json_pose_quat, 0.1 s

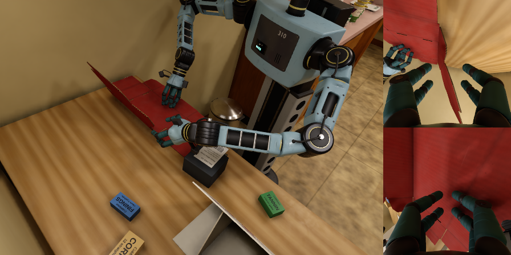R 438 -184 806, 48 31 -82, -68 -46 -57, 15, tips 19 -15 131, 19 16 132, -19 16 131, -19 -15 131. L 577 41 901, 21 -79 -58, 92 36 -16, 55, tips 18 35 131, 19 -36 131, -19 -36 131, -19 36 131. Base. Camera 879 591 1541, -43 -57 -70, -85 51 11
{"right": {"position": [0.438, -0.184, 0.806], "rotation": [0.263, -0.842, 0.450, -0.142], "gripper": 0.015, "thumb": [0.019, -0.015, 0.131], "index": [0.019, 0.016, 0.132], "middle": [-0.019, 0.016, 0.131], "ring": [-0.019, -0.015, 0.131]}, "left": {"position": [0.577, 0.041, 0.901], "rotation": [0.333, 0.471, 0.754, -0.315], "gripper": 0.055, "thumb": [0.018, 0.035, 0.131], "index": [0.019, -0.036, 0.131], "middle": [-0.019, -0.036, 0.131], "ring": [-0.019, 0.036, 0.131]}, "base": [0.000, 0.000, 0.000]}

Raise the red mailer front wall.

{"right": {"position": [0.461, -0.194, 0.815], "rotation": [0.215, -0.837, 0.490, -0.114], "gripper": 0.035, "thumb": [0.019, -0.016, 0.131], "index": [0.019, 0.036, 0.135], "middle": [-0.019, 0.031, 0.134]}, "left": {"position": [0.563, 0.046, 0.902], "rotation": [0.315, 0.547, 0.727, -0.272], "gripper": 0.056, "index": [0.019, -0.037, 0.131]}}
